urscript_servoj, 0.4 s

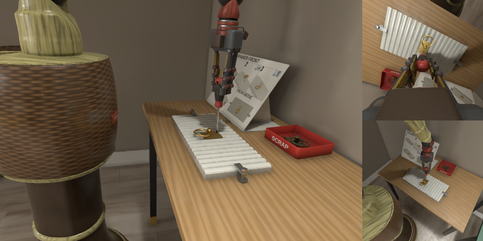R joints -7 14 37 96 0 33 145, 543 66 180, -1 0 -100, -67 74 0, 31. Torso joints 364. Base. Camera 430 -694 358, -2 93 -37, 100 3 4
servoj([-0.1265, 0.2357, 0.6471, 1.6801, -0.0003, 0.5802, 2.5295])
rq_move(195)
set_torso([0.364])
set_base([0.000, 0.000, 0.0000])

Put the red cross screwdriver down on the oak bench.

servoj([-0.0108, 0.2197, 0.5941, 1.6360, 0.0396, 0.6598, 1.8441])
rq_move(255)
